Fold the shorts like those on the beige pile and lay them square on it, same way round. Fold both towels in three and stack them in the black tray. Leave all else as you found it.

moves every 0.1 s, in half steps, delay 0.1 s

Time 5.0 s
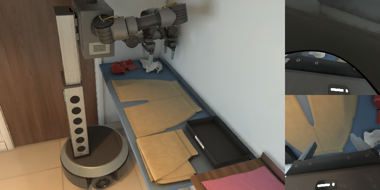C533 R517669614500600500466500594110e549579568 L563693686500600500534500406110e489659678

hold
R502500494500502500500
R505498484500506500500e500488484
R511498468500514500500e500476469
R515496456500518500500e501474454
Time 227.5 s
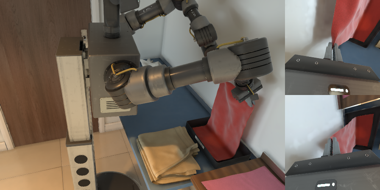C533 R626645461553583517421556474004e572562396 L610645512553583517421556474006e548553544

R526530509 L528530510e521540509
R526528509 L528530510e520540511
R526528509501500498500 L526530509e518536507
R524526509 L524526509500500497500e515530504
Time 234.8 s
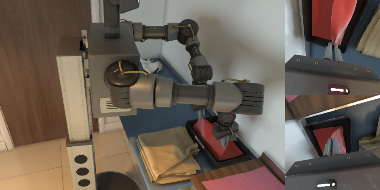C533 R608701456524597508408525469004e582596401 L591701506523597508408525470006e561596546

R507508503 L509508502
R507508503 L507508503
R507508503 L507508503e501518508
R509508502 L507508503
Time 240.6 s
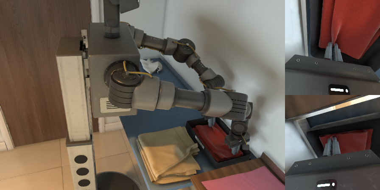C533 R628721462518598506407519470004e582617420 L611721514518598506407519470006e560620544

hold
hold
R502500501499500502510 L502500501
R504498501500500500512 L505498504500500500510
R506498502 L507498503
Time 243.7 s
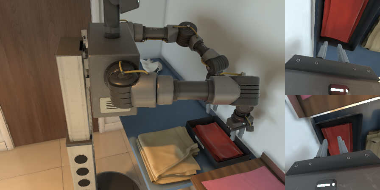C533 R621693459511599503406512469032e583595412 L604693511511599504406512469032e561600552

R494490498 L493492499e500490503
Le500496500
hold
hold
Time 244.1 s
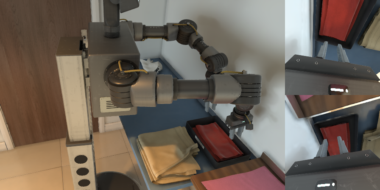C533 R619691459510599503405511469032e583594410 L602691511510599503406511469032e561598552

L500498500
hold
R497500500 L499498502
R494498498499498502500 L491498511500496500500
R492494494499496502500 L484494523502492501500
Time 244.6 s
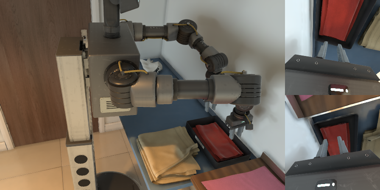C533 R619691459510599503406511469032e583594410 L602691511510599504406511469032e561598552

R488490493499494502500 L474490538503488503500
R482488490499492502503 L465486549503484503500
R479484485497490503500 L457484566505478504500e489470555
R477482484499490504500 L451484576506474505500e486464555
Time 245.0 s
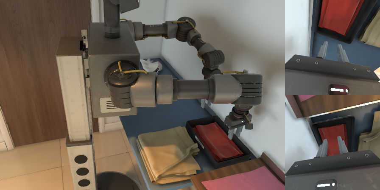C533 R616689457509600502407509464032e583592409 L596689519508599506409510460032e560596559

R475482483499488504500 L447486581506474505500e483470559
R474484481499488504500 L447488581506472505503e480466559
R474484481496488505500 L449490582506472505500e478468559
R475486483496488505503 L449490585506472505500e476476558
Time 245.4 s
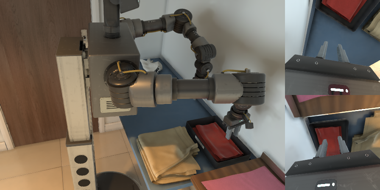C533 R611686453506600502410506457035e582589404 L586686535504599512418510444032e557589571

R474488484498486506500 L449492585506472505500e473488565
R477488484499486504500 L452494587506472505500
R477490484499486504500 L455496587507472503500
R477492484499488504500 L458496587509472505500e471478548
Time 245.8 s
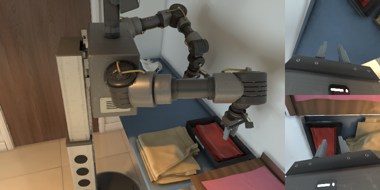C533 R606683450503600501414503449038e581586401 L576685552498599516430510430035e551586584

R477496484499488504500 L461498587509472505500e472474541
R478498482497486503504 L464498589510472503500e470484543
R480498484497484503500 L465502590514472499500e471498546
R480498486499484502505 L468504593519472495503e475502537
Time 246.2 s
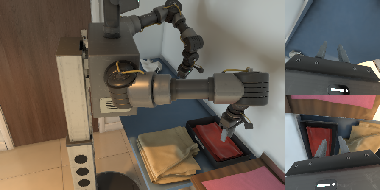C533 R602683447500600500419500441042e580585398 L569685570493597521445514418035e545583594

R481498485500484500500 L468508593522472495500e479506532
R481500482500484500500 L470510591523472493500e480510530
R481500482500482500500 L469514588523474493500e483512527
R483502483500482500503 L470516591523474493500e484512523
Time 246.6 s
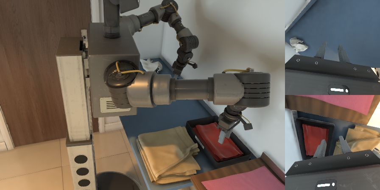C533 R598682444500600500426500432043e579583394 L562686588492594534462528412038e540584602

R484500485500482500500 L471518593522472495500
R483500486500484500500 L471520593521472494500
R484498487500484500500 L471522590521472494500
R483500486500484500500 L470524591523472493500
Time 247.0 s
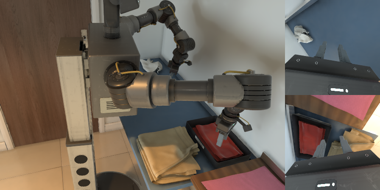C533 R595682441500600500435500424046e578583391 L557690606488588545481543412038e537587607

R484500487500484500500e495488491 L471524590523472493500
R483500489500482500504e496492492 L469524588523474493503
R485500490500482500500e496494492 L471524587522474492500
R485500493499484502500 L469526588521474494500
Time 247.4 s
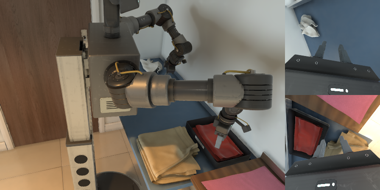C533 R592682438500600500445500417046e577581389 L551695624482581556499557418041e534593611

R487500494499486502500 L472526588518480494500
R487498494500488500500 L475526588515486494500e482528519
R485500493500488500500e496496492 L475530588512490494500e475534524
R487500494500490500500e496496492 L479532586512490494500e466544526
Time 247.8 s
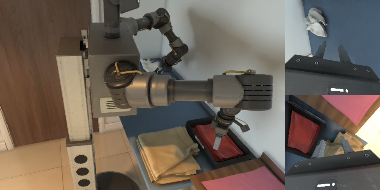C533 R589682437500600499453500412050e576581387 L545701642477575562512566425041e531600615

R488500496500490500500e498500493 L477536585512490494500e462554528
R490498497500490500500 L480538584512492494500e460556527
R490500497500492500500 L482534576509494495500e464552522
R490500497500492500500 L487530564509494495500e469548516
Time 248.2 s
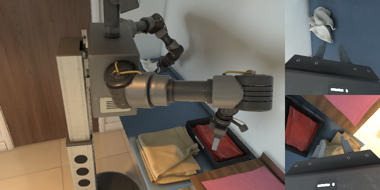C533 R587682436500600499459500409050e576581386 L541708659475571566519571432041e524609620

R493500497 L491522546
R497500497500496500500 L492516532505496497500
L496508517
hold
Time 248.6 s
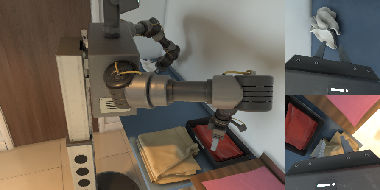C533 R585682436500600499463500407050e576581385 L539712668474568568523573436041e520617622

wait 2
L500502500
L500504503
L500508503e494512501
L499510504e490514502
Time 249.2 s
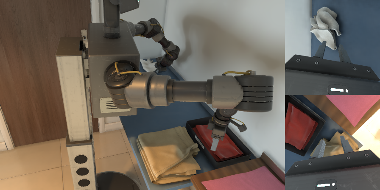C533 R586682436500600499463500407050e576581385 L539713669475568569524573436041e520617622

L495510506e493514502
L497510507e497510500
L499508507e497508500
L499508507
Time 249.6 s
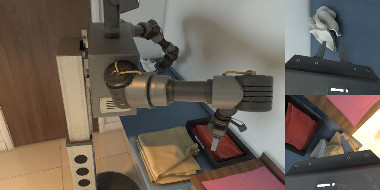C533 R585682436500600499463500407050e576581385 L539715670475568569524573436041e519620622

L497508507
L497508507500502500500
L498508509
L498508509
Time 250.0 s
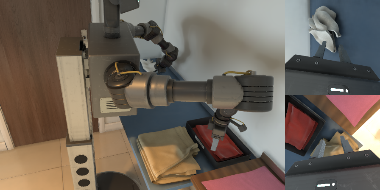C533 R586682436500600499463500407050e576581385 L538716672475568569523573436041e518621622

L498508509
L498508509
L497508510e494512501
L497506510e490512502
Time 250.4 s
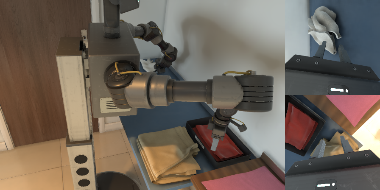C533 R586682436500600499463500407050e576581385 L538718673475568569523573436041e518623622

L497506510
L497506510
L497504510
L498502512
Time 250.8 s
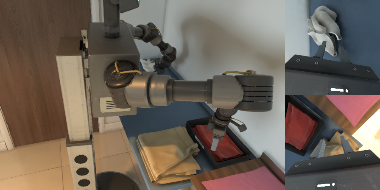C533 R585682436500600499463500407050e576581385 L537720675475568569523573436041e517625622

L498504512
L497504510
L498502512
L498500512
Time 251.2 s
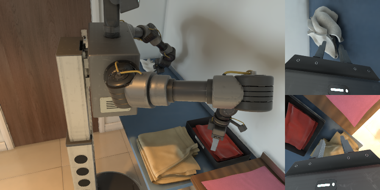C533 R586682436500600499463500407050e576581385 L537720678475568569523573436041e516626622

L498500512
L497500513
L498500512e492508504
L500500513e492508504
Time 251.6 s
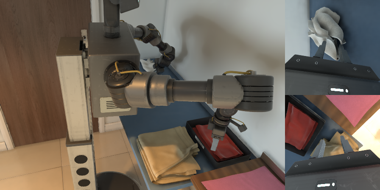C533 R586682436500600499463500407050e576581385 L537720680475568569523573436041e516626622

L500500513e493506502
L500498510500500500497
R498500499 L499500507
hold
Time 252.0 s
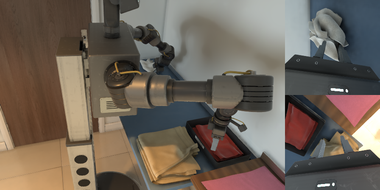C533 R586682436500600499463500407050e576581385 L537720683475568569523573436041e515627622

hold
L500498500
hold
hold
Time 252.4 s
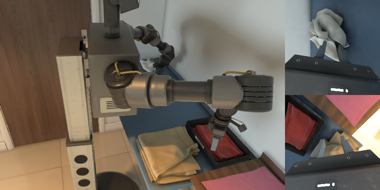C533 R585682436500600499463500407050e576581385 L537720683475568569523573436038e515628622

hold
L500500500500500500503
L502500501503500500500
L502500504504500501503
L503498505506500502500
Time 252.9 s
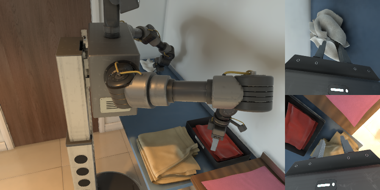C533 R585682436500600499463500407050e576581385 L537720683475568569523574436043e515628622

L504498508506500502500
L504496511509500502500
L503496513510498503504
L500494513510498503500
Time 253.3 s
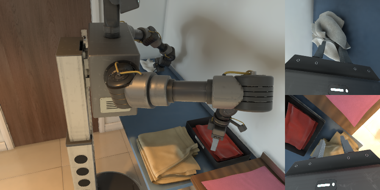C533 R585682436500600499463500407050e576581385 L538720685474564572522577440047e517630620

L498494512507500503500
L496492512507500503500
L494494511506500502500
L495494509504500501500
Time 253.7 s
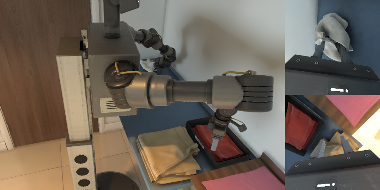C533 R585682436500600499463500407050e576581385 L537719688472559576520581445047e519632618

L498496506504500501500
L500496503
hold
hold
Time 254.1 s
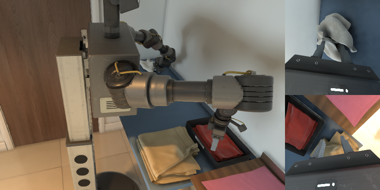C533 R585682436500600499463500407050e576581385 L537718689471557577520582446047e519633617

L500500500
hold
L500500500500500500494
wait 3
L499500502500500500494
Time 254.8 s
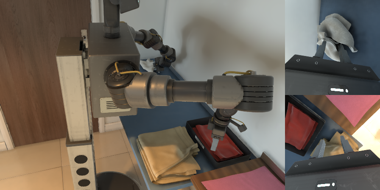C533 R585682436500600499463500407050e576581385 L537718689471557577520582446041e519633617

hold
hold
hold
L500500500500500500494
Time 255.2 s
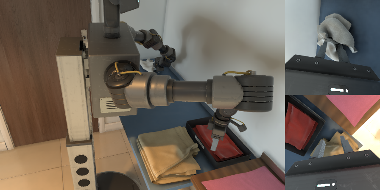C533 R585682436500600499463500407050e576581385 L537718689471557577520582446035e519633617

hold
hold
L499498502
L499498502500500500494
hold
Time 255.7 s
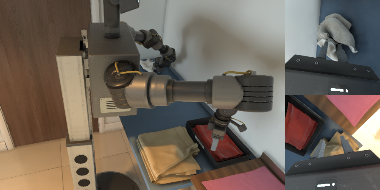C533 R585682436500600499463500407050e576581385 L537718689471557577520582446023e519633617

L500500500
hold
L500500500500500500494
hold
hold
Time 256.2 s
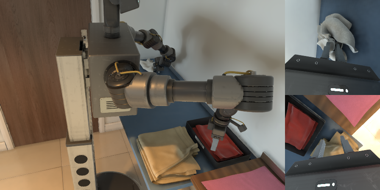C533 R585682436500600499463500407050e576581385 L537718689471557577520582446017e519633617

hold
L500500500500500500494
L499500502
hold
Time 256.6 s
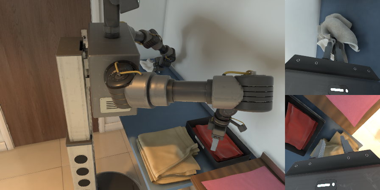C533 R585682436500600499463500407050e576581385 L537718689471557577520582446011e519633617

hold
L500500500500500500497
L500500500500500500497
hold
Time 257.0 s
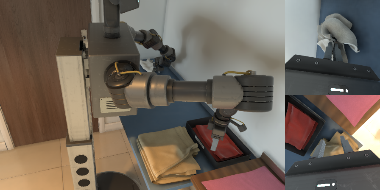C533 R585682436500600499463500407050e576581385 L536718690471557577520582446007e519633617

hold
L500498500500500500495
hold
L499498502
hold
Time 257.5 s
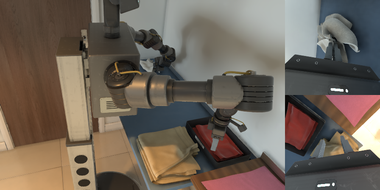C533 R585682436500600499463500407050e576581385 L536718690471557577520582446004e519633617

hold
hold
L501494496500502500500
L503486490498504499500
L505476484497506497500
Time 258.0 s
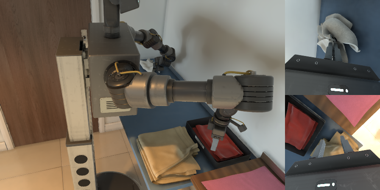C533 R585682436500600499463500407050e576581385 L536718689472557577520582446004e519632618

L506470479496506499500
L510464472496508499500
L512460466494510498500
L514460460493512499500
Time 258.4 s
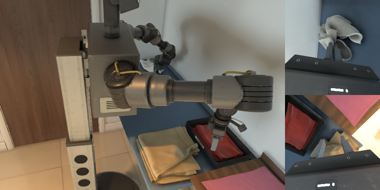C533 R585682436500600499463500407050e576581385 L538712685476560577518580443004e515624623

L513464456493512499500
L515474450493514499500e486466514
L514482447493518499500e488470511
L514490445493518499500
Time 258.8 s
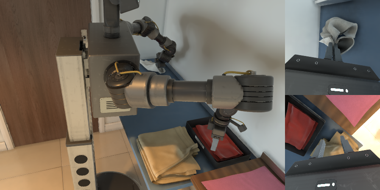C533 R585682436500600499463500407050e576581385 L541705677484564575514577438004e511616628

L513492443493518499500
L512494440493520499500
L510494441494520501500
L507496441494518501500
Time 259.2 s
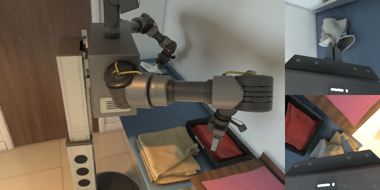C533 R585682436500600499463500407050e576581385 L544703665494567574506574433004e508613629

L508498439494518501500
L508500439494518501500
L508500439494520501500
L507502441494520501500
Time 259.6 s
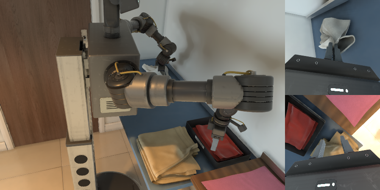C533 R585682436500600499463500407050e576581385 L545703653503570572497572430004e508612630

L504504441496518502500e516498493
L502508440497518500500e527496486
L502510440497518500500e534494481
L502512440496518502500e529500483
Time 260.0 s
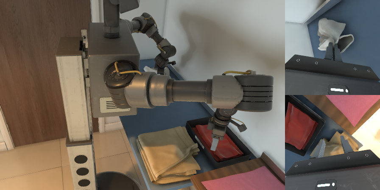C533 R585682436500600499463500407050e576581385 L546704642512572569488570429004e511612628

L501514442496518502500e527504486
L500516449496516502500
L498514458497514500500e523506485
L498512467497510500500e524498483
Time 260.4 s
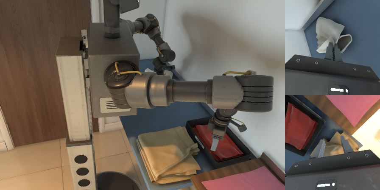C533 R585682436500600499463500407050e576581385 L546706630520573565479568430004e516612625

L499508476499508502500e523496485
L501504486499504502500e513498490
L499500494
hold
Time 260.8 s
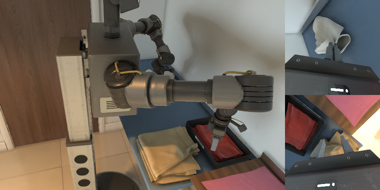C533 R585682436500600499463500407050e576581385 L546708625523574563475567430004e520612622

hold
hold
hold
L501500498
L503500497 B500500501
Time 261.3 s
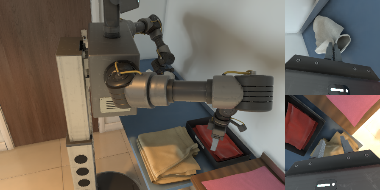C533 R585682436500600499463500407050e576581385 L546708625523574563475567430004e520612622

R500500503 L503500497500502500500 B500500503
R502500504 L504500498 B500500504
R502500507500498500500 L504500498 B500500506
R502498507 L508500496 B500500507
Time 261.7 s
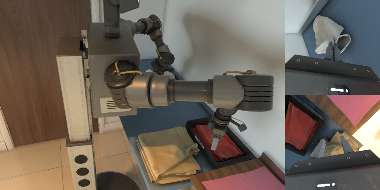C533 R586682437500600500463500407050e576581386 L546708625523574563475567430004e520612622

R502500507 L509500495500502500500 B500500508
R502500504500498500500 L512500492500504500500 B500500509
R502500504 L516498490 B500500510
R501498506 L519498490500504500500 B500500512
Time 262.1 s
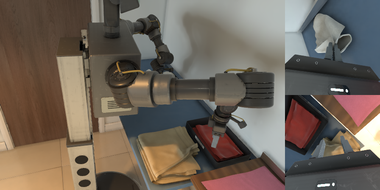C533 R587682441500600499467500406050e579581390 L544708626522574563476567430004e518612623

R501500506 L520500488500504500500 B500500513
R501500506 L523500485500506500500 B500500514
R502500504500498500500 L527500483500506500500 B500500514
R500500503 L529500483500506500500 B500500516
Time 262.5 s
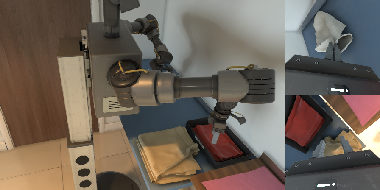C533 R589682447500600499471500404050e582581396 L543708627522574563477567430004e515613623

R499500504 L531500481500506500500 B500500517
R501500506 L534500481499508502500 B500500518
R501498506 L535500479499508502500 B500500519
R501498506500498500500 L538500479500508500500 B500500520
